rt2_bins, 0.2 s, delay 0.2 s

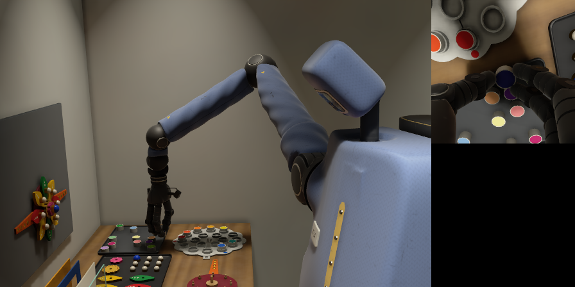R 477 -793 72, 0 -2 -100, 58 82 -2, 20, tips 0 -21 176, 15 21 178, -15 21 178. Base. Camera 523 941 707, -15 -97 -18, -99 15 -4

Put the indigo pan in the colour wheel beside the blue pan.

0 93 148 125 128 128 105 247 128 128 128 128 128 128 128 128 128 128 128 128
